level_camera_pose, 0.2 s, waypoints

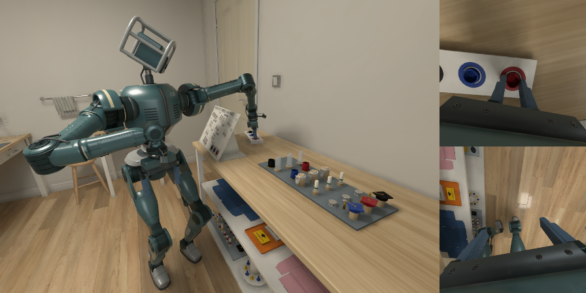R -223 376 624, 0 100 0, -73 0 -69, 110. L 239 439 1379, 13 99 -1, -4 0 -100, 27. Base. Camera 484, -2 34 94, 100 5 0
R444594406500600500427500431110 L560610595513599499496500400027 B500500500

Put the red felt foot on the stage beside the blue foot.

L560610595504600500497500400026
